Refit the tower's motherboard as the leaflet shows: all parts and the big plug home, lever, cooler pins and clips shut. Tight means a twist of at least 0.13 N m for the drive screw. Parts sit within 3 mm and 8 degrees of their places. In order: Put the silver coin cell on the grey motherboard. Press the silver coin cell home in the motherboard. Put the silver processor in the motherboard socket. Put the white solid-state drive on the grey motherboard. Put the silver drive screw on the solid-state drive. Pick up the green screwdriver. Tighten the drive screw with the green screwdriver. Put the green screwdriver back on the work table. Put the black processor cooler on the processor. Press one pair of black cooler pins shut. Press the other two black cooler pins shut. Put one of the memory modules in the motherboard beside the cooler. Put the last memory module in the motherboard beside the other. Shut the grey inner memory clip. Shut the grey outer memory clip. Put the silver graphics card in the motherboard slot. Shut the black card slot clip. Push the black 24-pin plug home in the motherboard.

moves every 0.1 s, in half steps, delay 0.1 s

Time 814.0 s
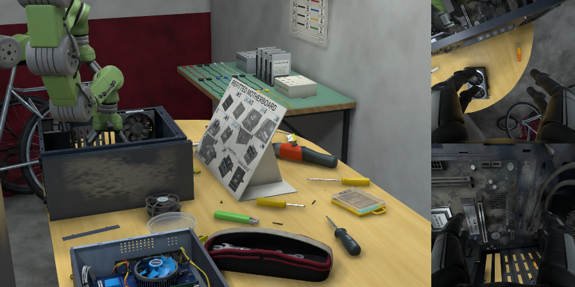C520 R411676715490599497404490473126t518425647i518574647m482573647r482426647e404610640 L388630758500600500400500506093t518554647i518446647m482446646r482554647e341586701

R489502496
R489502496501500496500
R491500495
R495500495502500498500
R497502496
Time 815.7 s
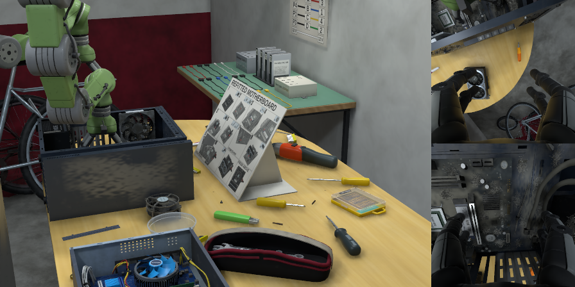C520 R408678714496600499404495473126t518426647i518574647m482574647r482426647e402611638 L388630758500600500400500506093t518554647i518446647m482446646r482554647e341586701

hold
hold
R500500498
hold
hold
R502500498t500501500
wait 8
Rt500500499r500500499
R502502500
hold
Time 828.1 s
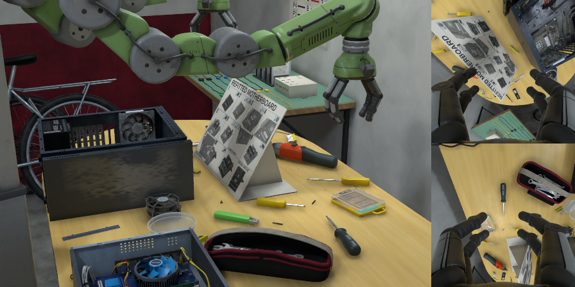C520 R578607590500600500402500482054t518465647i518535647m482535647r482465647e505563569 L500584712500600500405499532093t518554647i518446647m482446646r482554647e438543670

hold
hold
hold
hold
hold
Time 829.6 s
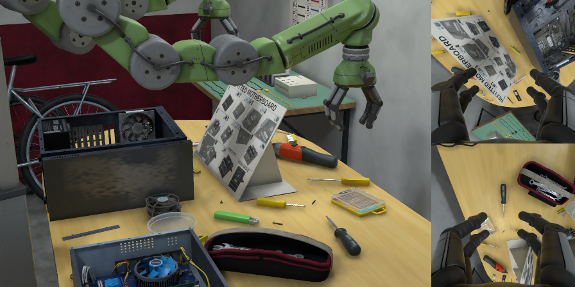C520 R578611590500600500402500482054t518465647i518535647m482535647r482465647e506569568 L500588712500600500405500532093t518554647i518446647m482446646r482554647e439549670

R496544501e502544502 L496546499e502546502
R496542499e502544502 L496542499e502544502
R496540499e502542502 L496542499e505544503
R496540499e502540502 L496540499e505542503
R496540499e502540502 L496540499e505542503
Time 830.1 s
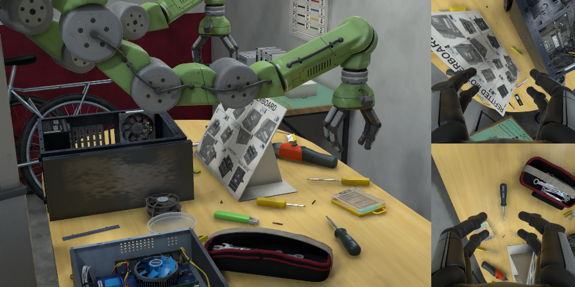C520 R578624590500600500402500482054t518465647i518535647m482535647r482465647e506581568 L500602712500600500405500532093t518554647i518446647m482446646r482554647e439562670

R496540499e502540502 L496540499e505542503
R498540498e504540501 L496542501e505542503
R498538500e504540501 L496540501e505542503
R496540501e502542502 L496542499e505542503
R496540499e502542502 L498542498e504542501
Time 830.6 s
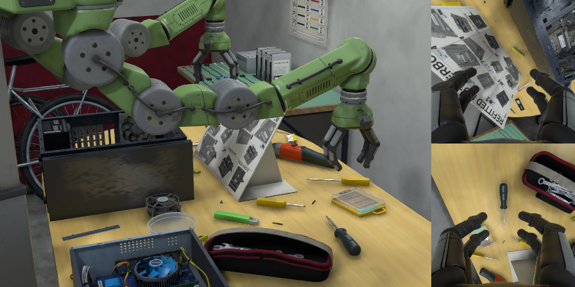C520 R578637590500600500402500482054t518465647i518535647m482535647r482465647e506593568 L500614712500600500405500532093t518554647i518446647m482446646r482554647e439573670

R496540499e502540502 L498540498e504542501
R496538499e502538502 L496538499e505542503
R496536499e502536502 L496538499e502540502
R498534498e504534501 L496536499e503536504
R498526500e504530501 L496526499e505530503
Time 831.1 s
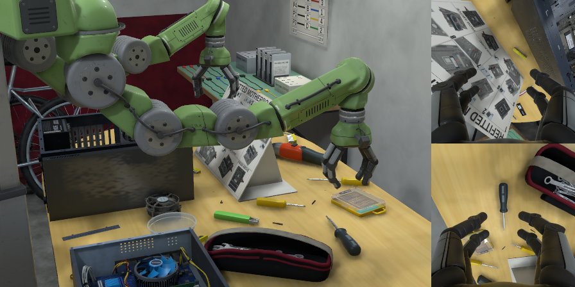C520 R578648590500600500402500482054t518465647i518535647m482535647r482465647e506604568 L500626712500600500405500532093t518554647i518446647m482446646r482554647e439585670

R496514501e505522503 L496514499e505520503
R496504499 L498504498e505510505
L498500498e505502505
Le503500504
hold
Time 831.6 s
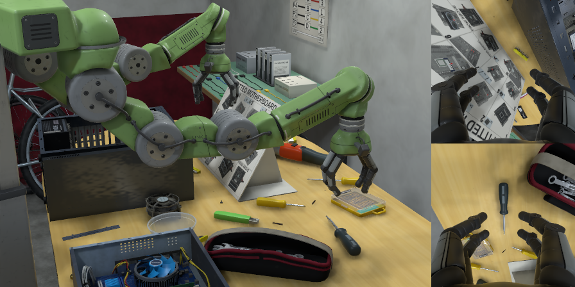C520 R578652590500600500402500482054t518465647i518535647m482535647r482465647e506609568 L500630712500600500405500532093t518554647i518446647m482446646r482554647e439589670

hold
R494534503
R493568505
R492574503
R496556503
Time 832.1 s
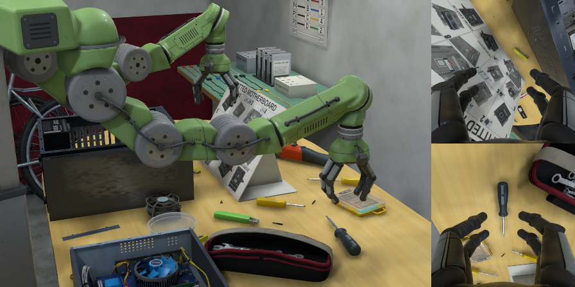C520 R578658590500600500402500482054t518465647i518535647m482535647r482465647e505614569 L500630712500600500405500532093t518554647i518446647m482446646r482554647e439589670

R496542501
R496532501
R496528501
R496524499
R496514499
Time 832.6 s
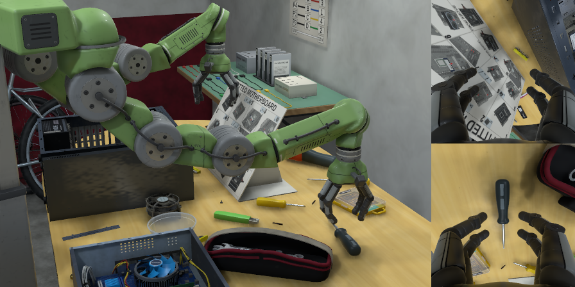C520 R577672591500600500402500482054t518465647i518535647m482535647r482465647e504619568 L500630712500600500405500532093t518554647i518446647m482446646r482554647e439589670

hold
hold
hold
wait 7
R496522501500502500500
R496548503
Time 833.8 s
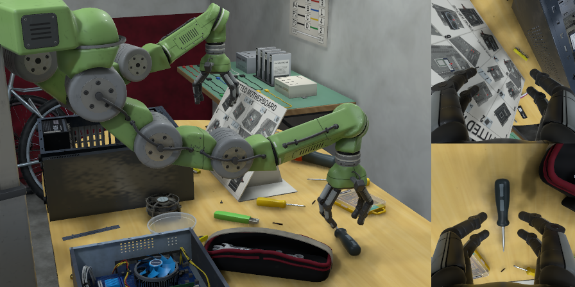C520 R577674591500600500402500482054t518465647i518535647m482535647r482465647e503620568 L500630712500600500405500532093t518554647i518446647m482446646r482554647e439589670

R496548503
R498534500
R496524499
R496516499502502500500
R496508501
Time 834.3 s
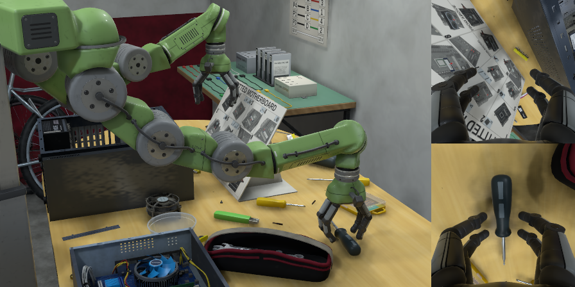C520 R577685591500600500401500483054t518465647i518535647m482535647r482465647e503622568 L500630712500600500405500532093t518554647i518446647m482446646r482554647e439590670

hold
hold
R498498498
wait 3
Rt500505500i500495500m500495500r500505500
hold
Rt500505500i500495500m500495500r500505500
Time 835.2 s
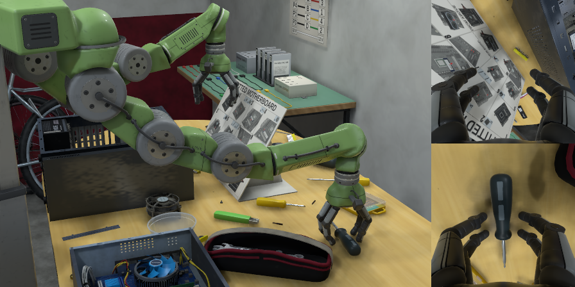C520 R577686591500600500401500484053t518465647i518535647m482535647r482465647e503623568 L500630712500600500405500532093t518554647i518446647m482446646r482554647e439590670

Rt500506500i500495500m500495500r500505500
Rt500506500i500495500m500495500r500505500
Rt500506500i500495500m500495500r500505500
Rt500506500i500495500m500495500r500505500
Rt500506500i500495500m500495500r500505500
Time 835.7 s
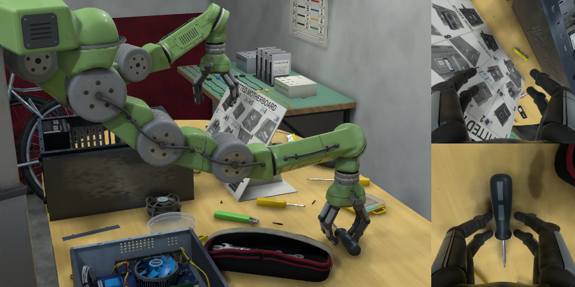C520 R577686591500600500401500484035t518475647i518526647m482526647r482473647e503623568 L500630712500600500405500532093t518554647i518446647m482446646r482554647e439590670

Rt500506500i500495500m500495500r500505500
Rt500506500i500495500m500495500r500505500
Rt500500499i500495500m500499500r500505500
Rt500506498i500492498m500492498r500508498
Rt500516493i500478491m500477491r500522491
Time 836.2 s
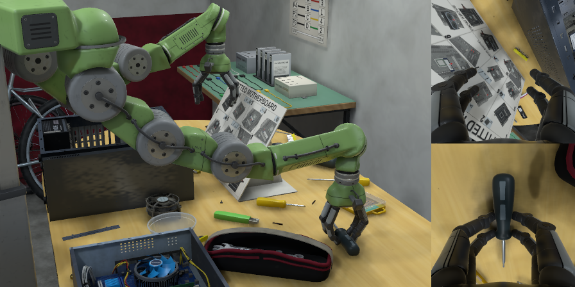C520 R577686591500600500401500484024t518481647i518521647m482523647r482478647e503623568 L500630712500600500405500532093t518554647i518446647m482446646r482554647e439590670

Rt500526488i500466482m500464482r500534482
Rt500528486i500463479m500461479r500537479
Ri500464480m500462480r500536481
Rm500463480
Rt500526487
hold
R496494499 L496496499
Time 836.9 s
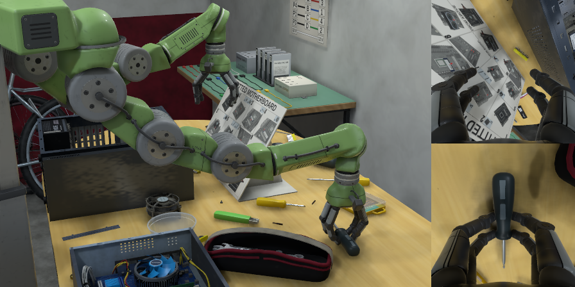C520 R577686591500600500401500484020t519483646i518519646m482520646r482481646e503623568 L500630712500600500405500532093t518554647i518446647m482446646r482554647e439590670

R496486499e502486502 L496488499e502488502
R498474500e505472503 L496476501e503476504
R498462500e505460503 L496464499e505464503
R496452499e503454504 L496456499e505458503
R496444499e502450502 L496446499e505450503
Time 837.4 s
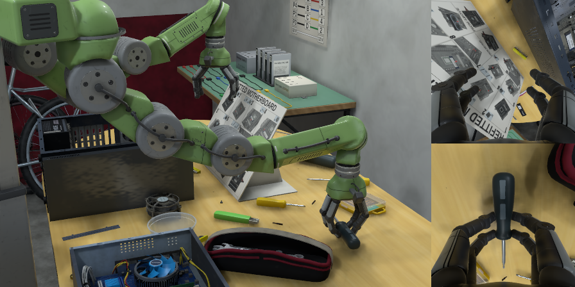C520 R577680591500600501401500484020t519483646i518519646m482520646r482481646e503619568 L500624712500600500405500532093t518554647i518446647m482446646r482554647e439585670

R496442499e503448504 L496442499e505446503
R496448499e505448503 L496450499e505452503
R496452499e505450503 L498454498e505454503
R498454498e505450503 L498456500e505456503
R498454500e505450503 L496456501e505458503
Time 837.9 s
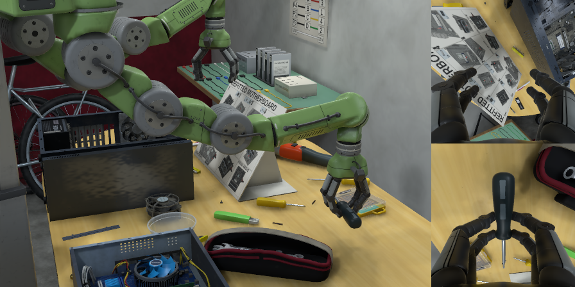C520 R577666591500600501401500484020t519483646i518519646m482520646r482481646e503606568 L500610712500600500405500532093t518554647i518446647m482446646r482554647e439571670

R496456501e503452504 L496458499e502460502
R496456499e503452504 L496458499e502458502
R496452499e502452502 L496456499e505456503
R496452499e503452504 L496454499e505456503
R496454499e503452504 L496456499e505458503
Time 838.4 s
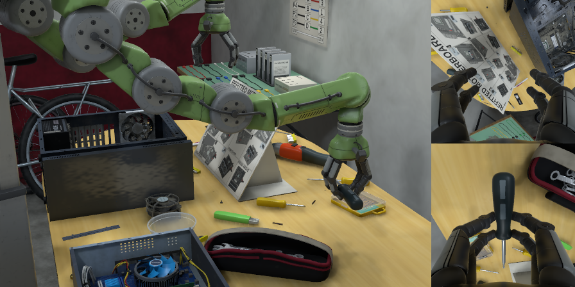C520 R577654591500600501401500484020t519483646i518519646m482520646r482481646e503594568 L500598712500600500405500532093t518554647i518446647m482446646r482554647e439559670

R496454499e505450503 L496454499e505456503
R496452499e505450503 L496454499e505456503
R498456500e505450503 L496458499e505460503
R498468500e505454503 L496470499e504468501
R496480499e503468504 L496482499e504480501
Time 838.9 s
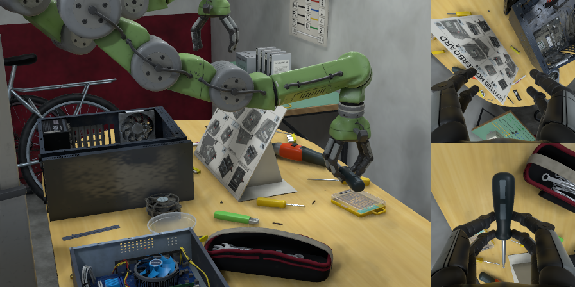C520 R577644591500600501401500484020t519483646i518519646m482520646r482481646e503582568 L500587712500600500405500532093t518554647i518446647m482446646r482554647e439547670

hold
hold
hold
Lt500502500i500499500m500498500r500502500
Lt500507501i500493501m500492501r500508501
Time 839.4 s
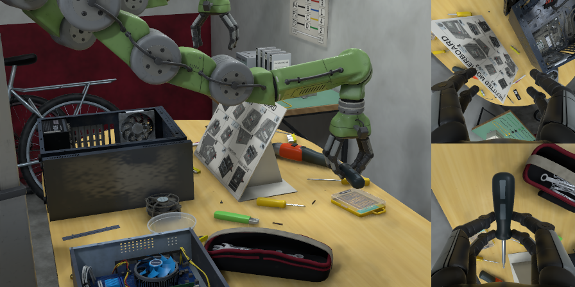C520 R577642591500600501401500484020t519483646i518519646m482520646r482481646e503578568 L500586712500600500405500532093t518554647i518446647m482446646r482554647e439545670

Lt500513501i500486501m500485501r500514501
Lt500516500i500483500m500483500r500517500
Lt500512499i500488499m500488499r500512499
Rt499526487r501535482 Lt500508498i500494499
Rr501535482 Lt500503499
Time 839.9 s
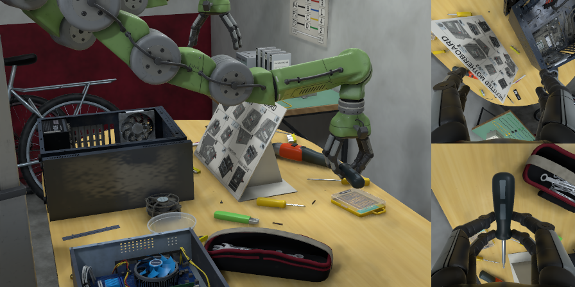C520 R577642591500600501401500484020t519483646i518519646m482520646r482481646e503578568 L500585712500600500405500532126t518573647i518427647m482427647r482573647e439545670

Ri501463480r501535482 Lt500501500
Lt500497500i500501500m500501500r500499500
L496500490503522493500t500490500i500507500m500507500r500493500
L496504476508552486500t500488500i500512500m500512500r500488500
L496506468511568482500t500489500i500512500m500512500r500488500
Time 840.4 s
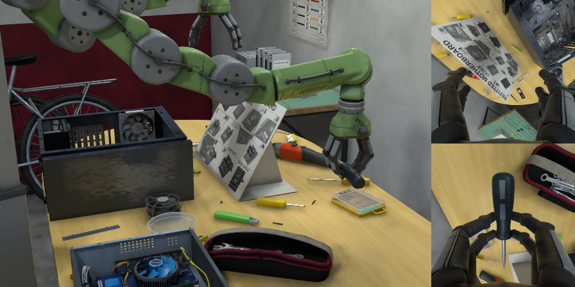C520 R577642591500600501401500484020t518483646i518519646m482520646r482481646e503578568 L500586712502600501408501539126t518570647i518429647m482429647r482571647e438546669

L496504468513572481500t500492500i500511500m500511500r500489500
L496504468516572485500t500494500i500511500m500511500r500489500
L498506468518570487500t500495500i500511500m500511500r500489500
L499508470522570486500t500495500i500511500m500511500r500489500
L499508470524568486500t500493500i500511500m500511500r500489500
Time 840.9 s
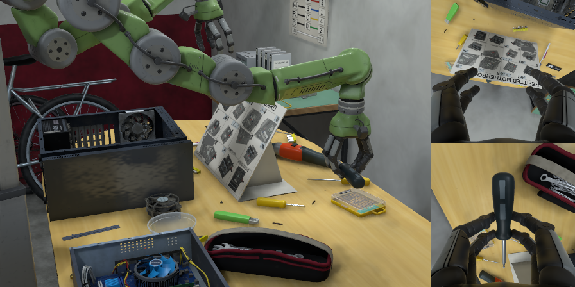C520 R577642591500600501401500484020t518483646i518519646m482520646r482481646e503578568 L501587702522597508458502591090t518555647i518449647m482449647r482551647e429558660

L499508470526568487500t500492500i500512500m500512500r500488500
L497506470529568489500t500491500i500512500m500512500r500488500
L496506468530566489500t500491500i500512500m500512500r500488500
Re502494502 L499508470533564490500t500491500i500512500m500512500r500488500e474552476
Re502492502 L499508470537564491500t500492500i500512500m500512500r500488500e474552476
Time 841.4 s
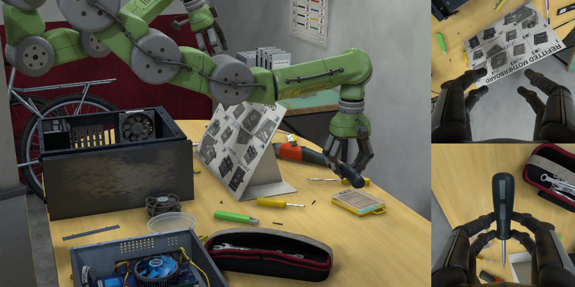C520 R577642591500600501401500484020t518483646i518519646m482520646r482481646e503578568 L502589694540590514520476595061t518543647i518466647m482466647r482534647e419569652

L499510470539562491500t500489500i500506500m500506500r500494500
L497508470541560491500t500488500i500506500m500506500r500494500
L497508470543560492500t500488500
L498508468546558494500t500498500i500506499m500506499r500494499
L498508468548556496500t500499500i500501500m500501500r500499500
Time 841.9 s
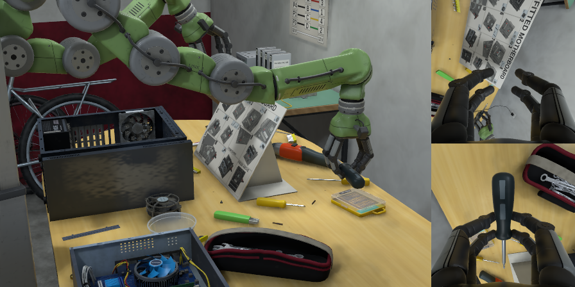C520 R577642591500600501401500484020t518483646i518519646m482520646r482481646e503578568 L503592686557580519563443553034t518526647i518477647m482477647r482523647e409580644

L499508470552554495500t500498499i500502499m500502499r500498499
Ri501463479m501463480r501535482 L499508470552552495500t500491498i500509497m500509497r500491497
L499508470554550497500t500497500i500499500m500499500r500501500
L499508470556548496500t500499501
L498508468559546498500
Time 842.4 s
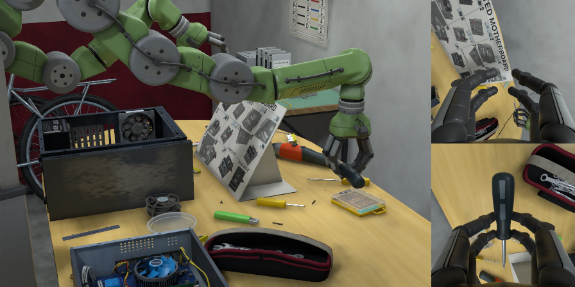C520 R577642591500600501401500484020t518483646i518519646m482520646r482481646e503578568 L504594678570567525571431484025t518522646i518481645m482481645r482519645e398588637

L499508470561544500500
L499510470563542499500
R496496501 L499512472563540499500
R480484528502514498500 L497514472563536499500
R459468568504534497500 L497514472565534499500
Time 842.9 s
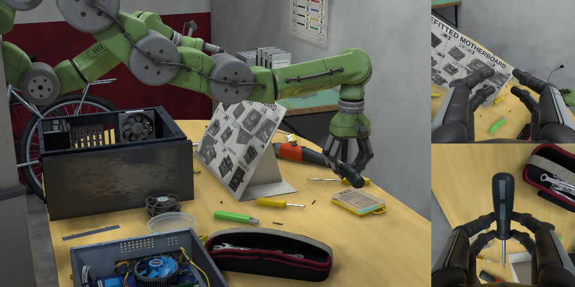C520 R577641592500600501401500485020t518483646i518519646m482520646r482481646e503578568 L504596670581551529552459425029t518523647i518478646m482478646r482522646e386594631

R444458589506546497500 L496516476567532500500
R439456594506550499500 L496518478569530500500e462508492
R441456594508550501500e472514537 L498518476569528500500e479500496
R443456593508550501500e490506522 L498520476571524500500e469510495
R443458591508550501500 L498520476571520500500
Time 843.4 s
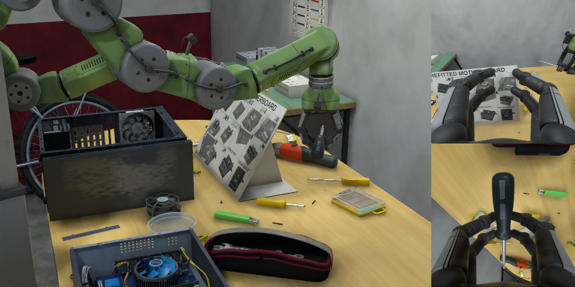C520 R563631616504600506404502529020t518483646i518519646m482520646r482481646e494583576 L505600663590532531527518405029t518523647i518478646m482478646r482522646e375597629

R443456591508550501500 L498520476571518502500
R441458590511550502500 L498524478573514501500
R439458590511550504500 L497524480575512499500
R439458590511548504500 L497524480573510501500
R442458587511546504500 L497526484573506501500
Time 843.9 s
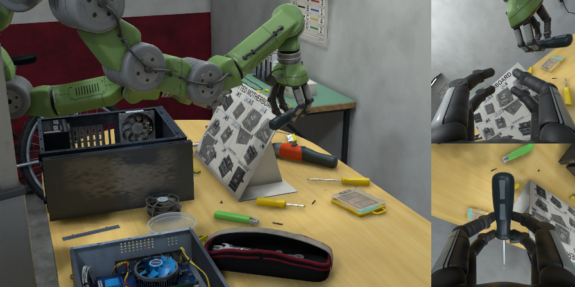C520 R547619642507599512428496569020t518483646i518519646m482520646r482481646e487583587 L504606657594510533514576437029t518523647i518478646m482478646r482522646e369602629

R444462577509544505500 L498526486575502501500
R449468566509538505500 L498526490576500503500
R453474557509534505500 L497524496574496505500
R455478546507530503500 L496526501574494505500
R469486530504518501500 L498516498553496503500
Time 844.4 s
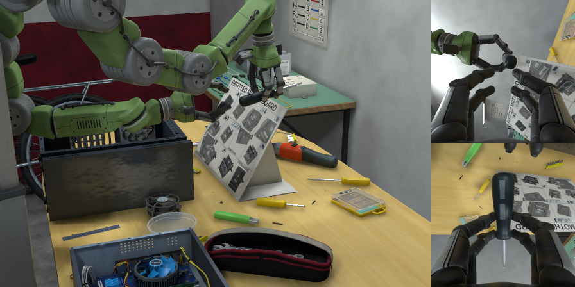C520 R534611661509598517459488590020t518483646i518519646m482520646r482481646e481581597 L504613655594490533510599501029t518523647i518478646m482478646r482522646e368613629

R486494511504506501500 L498506498523498502500
hold
hold
hold
hold
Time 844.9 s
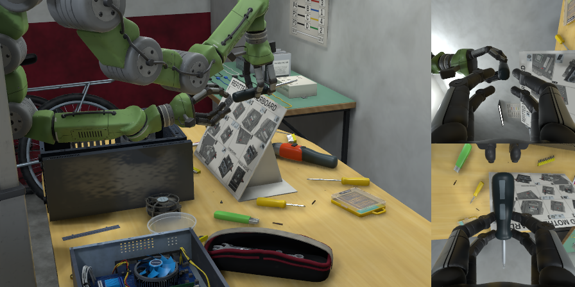C520 R531610664509598519464486592020t518483646i518519646m482520646r482481646e479581599 L504614655594486532509598518029t518523647i518478646m482478646r482522646e369616629

hold
hold
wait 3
L525492506500498502500
L549486514499498504500
L551486515499498504500
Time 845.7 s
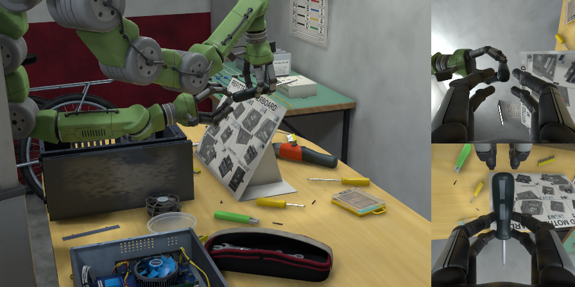C520 R531610664509598519464486592020t518483646i518519646m482520646r482481646e480581599 L508613656594486532508598518029t518523647i518478646m482478646r482522646e371616629

L543492513
L534494510
L524494508
hold
L500498500
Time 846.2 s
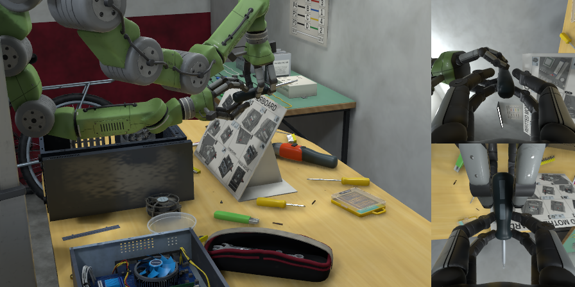C520 R531610664509598519464486592020t518483646i518519646m482520646r482481646e479581599 L518612660594488533506598518029t518523647i518478646m482478646r482522646e382615630

hold
hold
Lt500496500i500502500m500502500r500498500
Lt500494500i500505500m500505500r500495500
Lt500494500
Lt500494500i500505500m500505500r500495500
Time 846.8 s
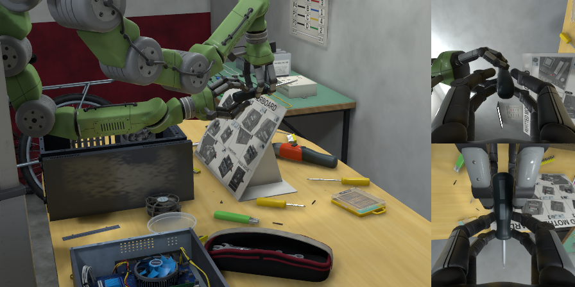C520 R531610664509598519464486592020t518483646i518519646m482520646r482481646e480581599 L518612660594488533506598518022t518519647i518480646m482480646r482520646e382615630

Lt500494500i500505500m500505500r500495500
Lt500497499i500505500m500505500r500495500
Lt500500499i500505500m500505500r500495500
Li500505500m500505500r500501500
Li500505500m500505500
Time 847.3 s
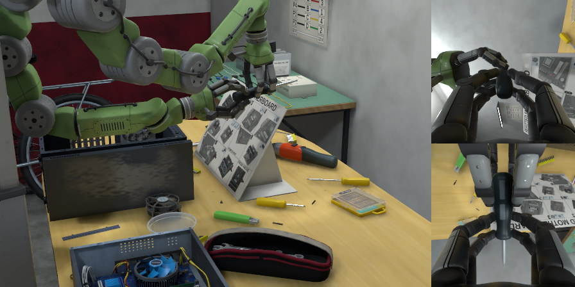C520 R531610664509598519464486592020t518483646i518519646m482520646r482481646e480581599 L518612660594488533506598518012t519515647i518486646m482486647r482515647e382615630

Li500505500m500505500
Lt500496499i500506498m500506498r500492498
Lt500485494i500518490m500519490r500476490
Lt500476488i500530481m500530481r500465481
Lt500475486i500533478m500533478r500464478
hold
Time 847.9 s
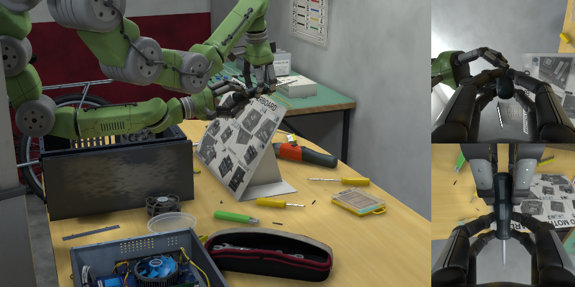C520 R531610664509598519464486592020t518483646i518519646m482520646r482481646e479581599 L518612660594488533506598518003t519512645i518492645m482493645r482512646e383615630

Lt499479488
Lt498480489
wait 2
Rt500514494i500480491m500480492r500519493
Rt500501500i500499500m500499500r500501500
Rt500499500i500501500m500501500r500499500
Rt500499500i500501500m500501500r500499500
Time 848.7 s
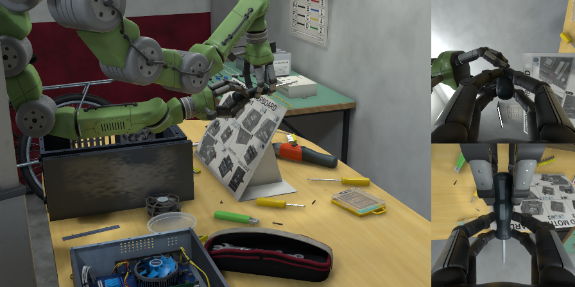C520 R531610664509598519464486592021t519482646i518520646m482521646r482480646e480581599 L518612660594488533506598518001t520510644i518493645m482493645r482512646e383615630

Rt500498500i500501500m500501500r500499500
Rt500498500i500502500m500502500r500498500
Rt500490500i500508500m500508500r500491500
Rm500507500 L500498498
Rr500494500
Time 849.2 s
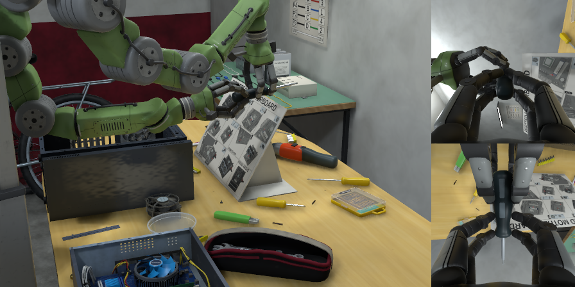C520 R531610664509598519464486592030t519477647i518524646m482525647r482476647e480581599 L518612660594488533506598518001t520510644i518493645m482493645r482512645e382615630

Ri500503500r500498500
hold
hold
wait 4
R497482494
R494456489
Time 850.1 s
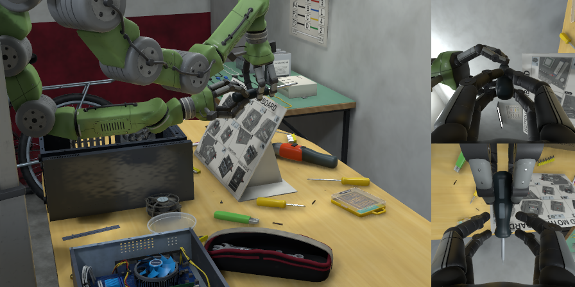C520 R531610664509598519464486592043t519470647i518530646m482530647r482470647e480581599 L518612660594488533506598518001t520510644i518493645m482493645r482512645e383615630

R494436487
R491432485
R492448487
R495474493
hold
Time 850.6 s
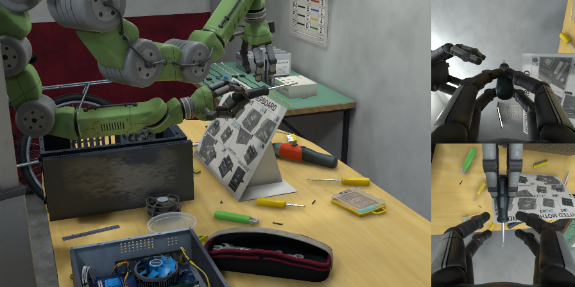C520 R530596661510598519464486592044t519470647i518530646m482530647r482470647e480574599 L518612660594488533506598518001t520510644i518493645m482493645r482512645e383615630

hold
hold
hold
hold
hold
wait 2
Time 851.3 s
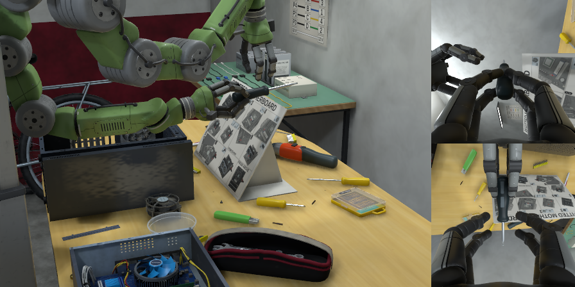C520 R530595661509598519464486592044t519470647i518530646m482530647r482470647e480574599 L518612660594488533506598518001t520510644i518493645m482493645r482512645e383615630

hold
R499498496
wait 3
R528496463500510500500e513492480 L489490504469500497500e502498500
R560492425500520500500 L479482510436500495500
R573494406500524500500 L475478508426498493500
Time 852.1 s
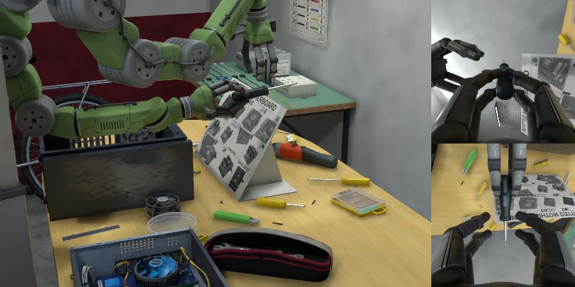C520 R532595658510598518467486593044t519470647i518530646m482530647r482470647e481573597 L517612661593491534507599508001t520510644i518493645m482493645r482512645e382615630

R573500404500524500500 L471476511426496493500
R573502406500522500500 L472474513426494493500
R566504415498522500500 L472476515426490493500
R540502448 L473478517425486491500
R511498482500504498500 L474478517427482490500
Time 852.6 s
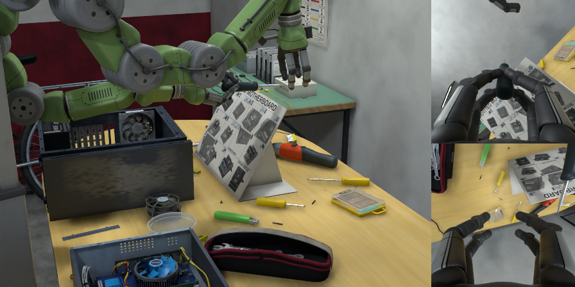C520 R552595634513598516487486598044t519470647i518530646m482530647r482470647e490574586 L510606664592511538514581442001t520510644i518493645m482494645r482512645e376606629

R498498498 L476476516427480490500
Re494482499 L478478516429478490500e504450499
Re495480497 L482480513431476490500
Re496482499 L484480511431474490500
R498498498e496486499 L488478512431470488500e513498502
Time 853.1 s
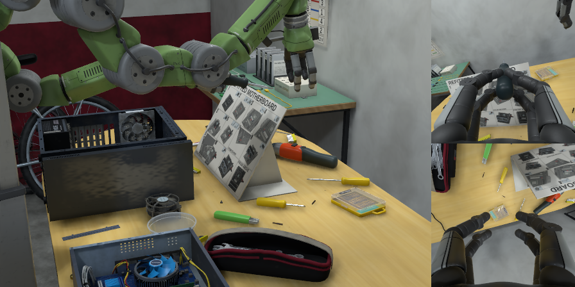C520 R554596632514598516489486598044t519470647i518530646m482530647r482470647e490573584 L504602669586531541534525409001t520509644i518493645m482494645r482512645e376597629

L489480516433468489500
L487482517435466491500
L485480517435464491500
L483476519437460491500
L481476522439458490500
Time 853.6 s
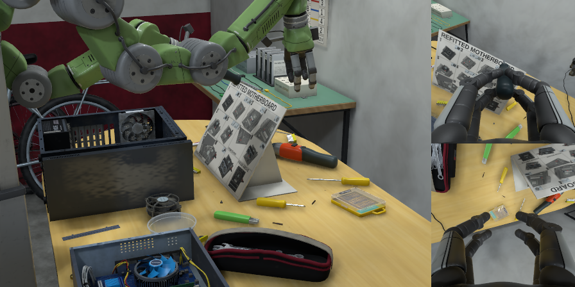C520 R554596632514598516489486598044t519470647i518530646m482530647r482470647e489572584 L501597673577549540560465428001t520509644i518493645m482494645r482512645e383595630

L476474526442454492500
L471470529444450494500
L465468534448446495500
L460466539453442496500
L455466542457440497500e545476523
